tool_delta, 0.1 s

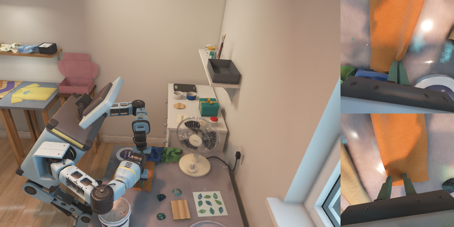R -123 1114 1002, 0 100 3, 100 0 -7, 30. L -110 1114 1196, 10 99 -8, -99 11 11, 3. Base. Camera 1129, 3 52 86, 100 -6 0

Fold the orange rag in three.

R500500501500500500497 L500500501500500500502 B500500500
